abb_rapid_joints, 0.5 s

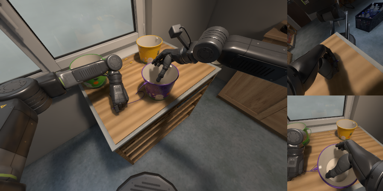R joints 114 32 -90 95 82 -46 68, 611 23 161, -13 56 -82, 98 22 0, 96, tips 15 -13 123, 21 107 124, 4 107 125, -12 107 121, -28 105 102. L joints 100 37 -90 79 118 -105 -97, 482 212 6, -13 20 -97, 84 54 0, 0, tips 18 -37 105, 19 -54 109, 7 -45 63, -10 -42 56, -22 -42 51. Torso joints 105. Base. Head 9 34. Camera 230 13 460, 61 12 -78, 14 -99 -4
T_ROB_R: MoveAbsJ [114.0,32.2,-89.6,95.4,81.7,-46.2,68.4], vmax, fine, tool0;
T_ROB_R: g_MoveTo 96.0;
T_ROB_R: Set_thumb [14.9,-12.6,122.6];
T_ROB_R: Set_index [21.2,106.7,123.8];
T_ROB_R: Set_middle [3.9,106.8,124.7];
T_ROB_R: Set_ring [-12.2,107.3,121.5];
T_ROB_R: Set_little [-27.8,105.2,101.7];
T_ROB_L: MoveAbsJ [99.5,37.2,-89.9,79.4,118.3,-105.1,-97.2], vmax, fine, tool0;
T_ROB_L: g_MoveTo 0.0;
T_ROB_L: Set_thumb [17.8,-37.4,105.3];
T_ROB_L: Set_index [19.0,-53.6,108.6];
T_ROB_L: Set_middle [6.7,-45.3,62.6];
T_ROB_L: Set_ring [-10.5,-42.3,56.2];
T_ROB_L: Set_little [-22.1,-42.1,51.0];
Set_torso [104.9];
Set_base [0.0,0.0,0.0];
Set_head [8.5,34.4];

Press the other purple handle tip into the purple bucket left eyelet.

T_ROB_R: MoveAbsJ [119.0,23.5,-94.3,103.1,53.7,-71.2,124.9], vmax, fine, tool0;
T_ROB_R: Set_thumb [15.1,-13.2,122.3];
T_ROB_R: Set_index [21.1,106.7,124.0];
T_ROB_R: Set_middle [3.9,106.9,124.7];
T_ROB_R: Set_ring [-12.3,107.9,121.2];
T_ROB_R: Set_little [-28.1,105.7,101.1];
T_ROB_L: g_MoveTo 0.6;
T_ROB_L: Set_thumb [20.9,-58.9,91.0];
T_ROB_L: Set_index [23.8,-31.5,89.5];
T_ROB_L: Set_middle [6.7,-45.0,62.9];
T_ROB_L: Set_ring [-10.7,-42.5,55.8];
T_ROB_L: Set_little [-21.8,-42.2,51.2];
